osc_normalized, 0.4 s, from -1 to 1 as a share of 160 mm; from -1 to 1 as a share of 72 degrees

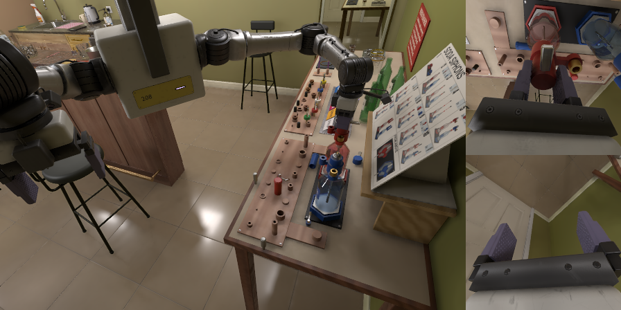R 567 -253 486, 0 0 -100, 0 100 0, 94. L 461 489 259, 0 0 -100, 57 -82 0, 34. Base. Camera 957 -108 751, -71 27 -65, 43 89 -10

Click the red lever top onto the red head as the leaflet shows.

[0.000, 0.000, 0.000, 0.000, 0.000, 0.000, -1.00, 0.000, 0.000, 0.000, 0.000, 0.000, 0.000, -0.01, 0.000, 0.000, 0.000]
